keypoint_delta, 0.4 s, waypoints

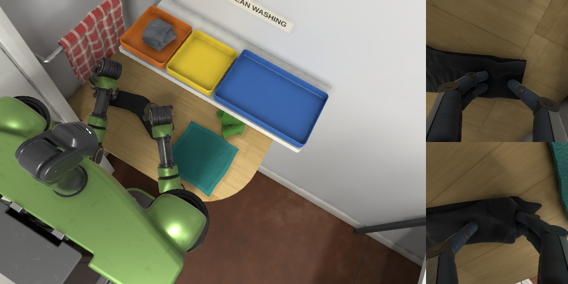R -116 1262 559, 1 100 -1, 53 -2 -85, 67, tips 0 -43 146, 12 40 147, -12 41 147. L -347 1262 707, 5 100 0, -98 5 21, 34, tips 0 27 145, 12 -23 147, -12 -24 147. Base. Camera 1284, 11 93 36, 99 -11 0

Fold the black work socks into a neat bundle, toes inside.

R503500495492499512504501492t500492500i500506500m500505500 L500500499504500500496501502t500500500i500500500m500501499 B500500500
